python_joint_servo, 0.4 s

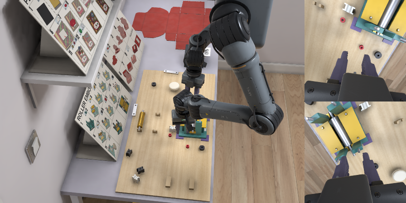R joints -15 28 -48 114 -35 -74 15, 159 -68 159, 3 11 -99, 96 -29 -1, 32. L joints -32 14 -23 111 -13 -72 -39, 185 122 131, 2 -11 -99, -98 -20 1, 32. Torso joints 785. Base. Camera 108 1310 1498, 12 -70 -71, -99 -14 -3
right.servo_j([-0.266, 0.493, -0.830, 1.993, -0.612, -1.289, 0.261])
right.gripper.move(0.032)
left.servo_j([-0.566, 0.249, -0.405, 1.946, -0.224, -1.261, -0.684])
left.gripper.move(0.032)
torso.move(0.785)
base.move(0.000, 0.000, 0.000)

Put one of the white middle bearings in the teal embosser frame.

right.servo_j([-0.143, 0.324, -0.971, 1.778, -0.213, -1.362, 0.538])
left.servo_j([-0.470, 0.053, -0.035, 1.825, -0.326, -1.306, -0.661])
